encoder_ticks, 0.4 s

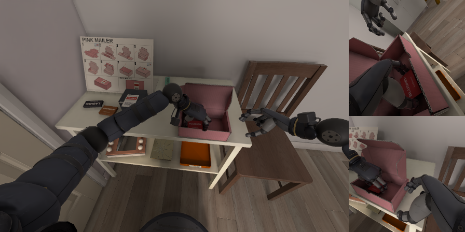R joints 14 74 -18 121 84 -38 36, 483 -235 864, 4 63 -78, 99 10 13, 55, tips 15 12 124, 24 82 125, 6 82 125, -10 40 66, -22 39 60. L joints 57 16 -58 89 67 -70 -35, 540 -49 781, 20 0 -98, -1 100 0, 74, tips 15 -2 124, 23 -92 125, 6 -91 125, -10 -43 56, -22 -42 51. Torso joints 561. Base. Head 6 47. Camera 129 8 1273, 68 7 -73, 10 -99 0
2203,2894,1841,3430,3007,1617,2455,55,15,12,124,24,82,125,6,82,125,-10,40,66,-22,39,60,2691,2234,1385,3063,2807,1247,1649,74,15,-2,124,23,-92,125,6,-91,125,-10,-43,56,-22,-42,51,561,0,0,2048,2115,2582

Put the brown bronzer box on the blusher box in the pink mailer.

2204,2894,1841,3431,3005,1616,2456,55,15,12,124,24,82,125,6,83,125,-10,40,65,-22,39,60,2749,2230,1416,3090,2838,1182,1702,75,15,-2,124,23,-92,125,6,-91,125,-10,-41,62,-22,-40,55,561,0,0,2048,2115,2583
